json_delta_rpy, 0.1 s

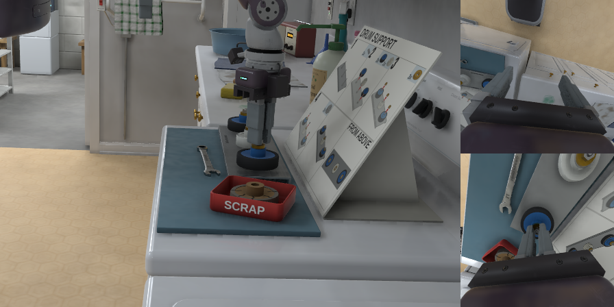R 552 -296 80, 0 0 -100, 81 59 0, 12. L 355 184 252, 0 0 -100, 0 100 0, 94. Base. Camera 325 -1400 370, 15 95 -28, 99 -14 6

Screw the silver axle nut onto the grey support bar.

{"right": {"position": {"x": 0.0, "y": -0.1, "z": 0.0}, "rotation": {"roll": 0.4, "pitch": 0.1, "yaw": -12.1}, "grip": 0.00}}
